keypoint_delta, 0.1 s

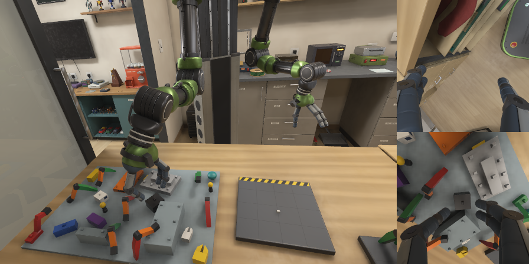R -161 386 393, 3 100 3, 69 -4 73, 46, tips 0 -32 145, 12 31 147, -12 31 147. L 473 444 803, 19 91 -37, -40 42 81, 126, tips 0 75 145, 12 -74 147, -12 -74 147. Base. Camera 1312, -4 48 87, 100 8 0

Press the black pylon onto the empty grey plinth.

R501511501496500495502500501t500500500i500500500m500500500 L500500500 B500500500
